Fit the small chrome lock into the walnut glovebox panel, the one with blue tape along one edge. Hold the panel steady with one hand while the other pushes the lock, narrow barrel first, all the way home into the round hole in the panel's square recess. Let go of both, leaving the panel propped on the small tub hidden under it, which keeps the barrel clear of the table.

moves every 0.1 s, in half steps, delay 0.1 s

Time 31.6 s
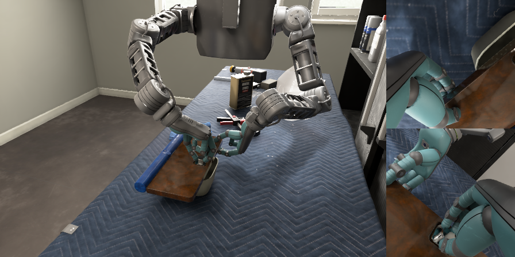C527 R507607418514599499597486481014t516532624i524561625m506561625r490543556e458535502 L520611444415530544474405514015t515463623i524434626m507434626r490457556e617593490

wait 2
R500516506
R500508506
R500502506
R500498506
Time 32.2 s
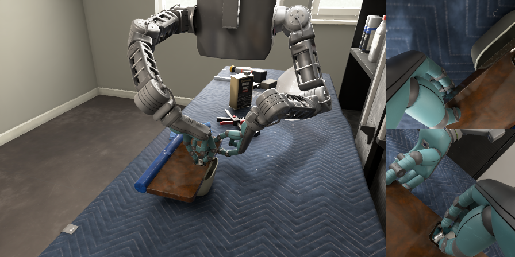C527 R507607418514599499597486481014t516533624i525561625m506562625r490543556e457534502 L520610444415530544474405514015t515464623i523434626m506434626r489457556e617593490

R500498504
hold
hold
hold
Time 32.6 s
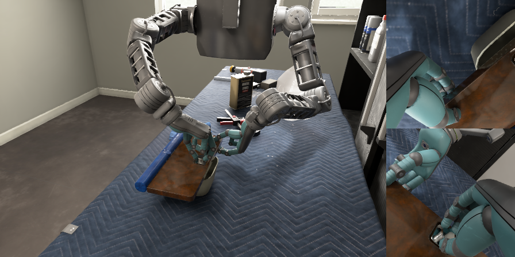C527 R507607418513599499597487481014t515533624i525561625m506562626r490543556e457534502 L520610444415530544474404514015t515464623i523434625m506434626r489457556e617593490

Rt501509498i499496499m500495498
R500500502t500499500i500499500m500499500
Rt500498500i500502500m500502500
Rt500496500i500504500m500504500
Rt500490500i500511500m500511500r500499502
Rt500489500i499511500m500512499r500499505
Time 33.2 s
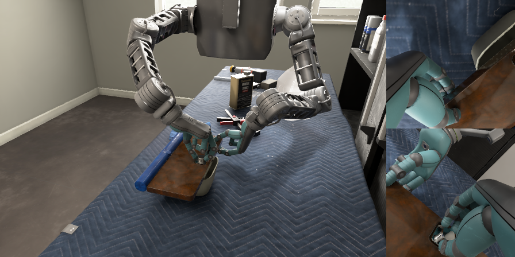C527 R507607419513599499597487481020t515530624i525564625m506565626r490543556e457534502 L520610444415530544474404514015t515464623i523434625m506435625r489457556e617593490

Rt500488500i499507500m500508499r500499506
Rt500490500m500502500r500499505
Ri500499500m500498500r500499505
Rt500494500r500499504
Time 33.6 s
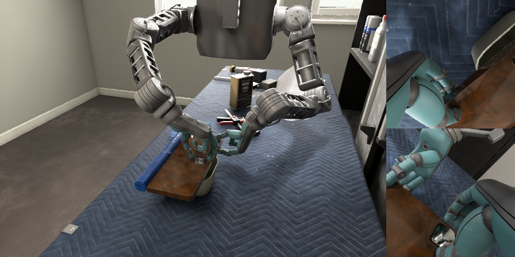C527 R507606419513599499597487481039t515520624i524573625m506574625r490542562e457533502 L520610444415530544474404514015t515464623i523434625m506435626r489457556e617593490

R500498500r500499503
R500494500t500497501r500499502
R500486500t500500501
R500474498t500504500
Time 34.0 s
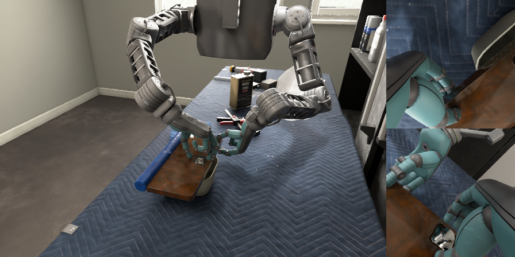C527 R507606419513599499597487481042t515515624i524572625m506573625r490540566e457533502 L520610444415530544474404514015t515464623i523435625m506435625r489457556e617593490

R500462498t500505500
R500454500
R500462500
R500480500t500501500
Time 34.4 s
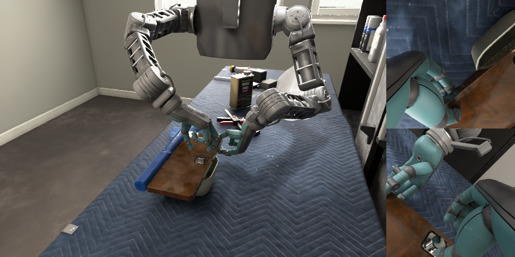C527 R507598418513599499597487481038t515520624i524572625m506573625r490540566e455529502 L520610444415530544474404514015t515464623i523435625m506435625r489457556e617593490

hold
hold
hold
R496490502t500488500i500513500m500513500 Lt500494498i500505498m500505498
R490478502t500483500i500518500m500517500 Lt501500500i500500501m500501500
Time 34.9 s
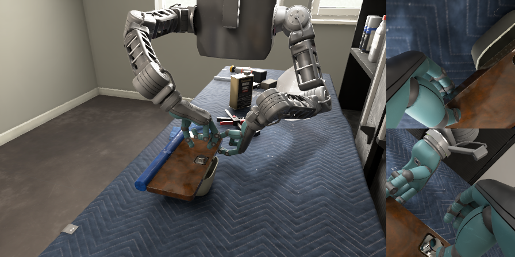C527 R507596418513599499597487481037t515520624i524572625m506573625r490540566e455528503 L520610444415530544474404514015t515465623i523435625m506435625r489457556e617593490

R484462503 Lt500502500i500498500m500498500
R482454503 L502500498t500504500i500496500m500496500
R480450503 L510500496t500513500i500489499m500490499r500501502
R480452505 L518500491t500526500i500477499m500478499r500501505
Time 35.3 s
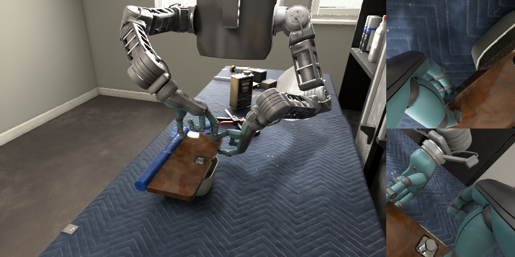C527 R503589419513599499597487481071t515504624i524590625m506589625r490540566e452524504 L520610444415530544474404514021t515468624i523432625m506432626r489457556e617593490

R486460505 L529500485t500524501i500482500m500481500
R490472502 L537500481m500488500r501501505
R496486500 L543498478t500507500r501501505
L543492478
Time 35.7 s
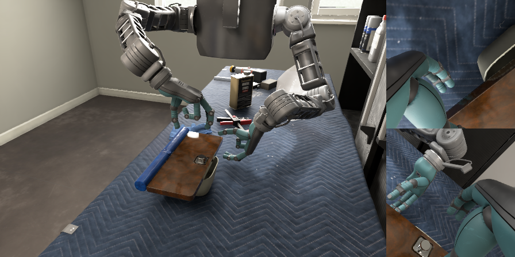C527 R501581420513599499597487481072t515503624i524590625m506589625r490540566e449519506 L526610441415530544474405514066t515493625i523412625m506412625r490458561e620592490

L543472478r500501504
L539454480
L529452483
L520462489
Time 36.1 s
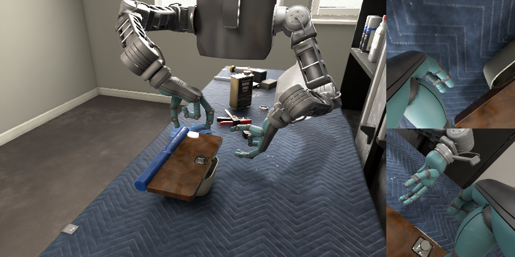C527 R501581420513599499597487481072t515503624i524590625m506590625r490540566e449519506 L535604437415530544474405514067t515494624i523412625m506412625r490459566e624590488

L510480496
hold
hold
L498500500
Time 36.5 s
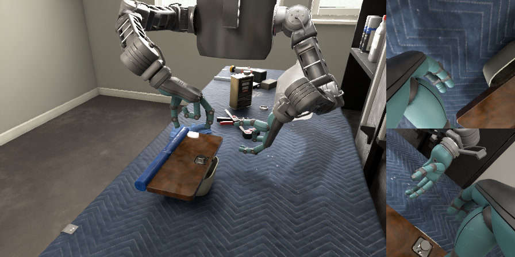C527 R501581420513599499597487481072t515503624i524590625m506590625r490540566e449519506 L537600436415530544474405514067t515494624i523412625m506412625r490460566e626588487

hold
hold
hold
hold
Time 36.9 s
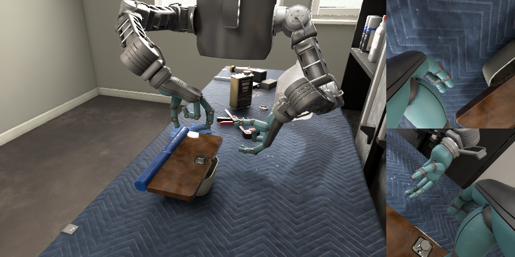C527 R501581420513599499597487481072t515503624i524590625m506590625r490540566e449519506 L537600436415530544474405514067t515494624i523412625m506412625r490460566e625588487

hold
hold
hold
hold
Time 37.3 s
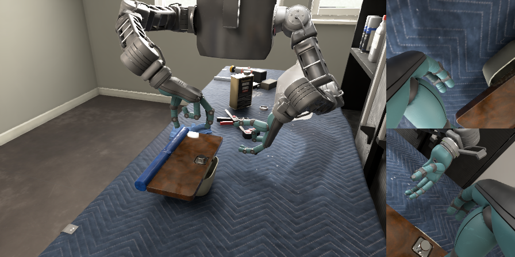C527 R501581420513599499597487481072t515503624i524590625m506590625r490540566e449519506 L537600436415530544474405514067t515494624i523412625m506412625r490459566e625588487

done
